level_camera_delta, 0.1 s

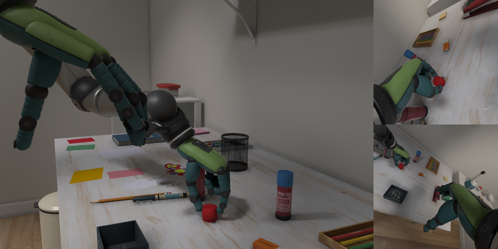R -115 77 360, 1 100 0, 97 -1 24, 96, tips 15 -12 123, 21 106 124, 4 106 125, -13 107 122, -28 104 102. L 45 278 632, 4 100 -2, -94 4 34, 14, tips 15 -27 125, 15 -69 126, 6 -43 74, -10 -40 66, -21 -39 60. Camera 306, 0 18 98, 100 0 0

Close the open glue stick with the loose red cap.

L500500500500500500486t502485495i502514495m500500498r500500498l500500497
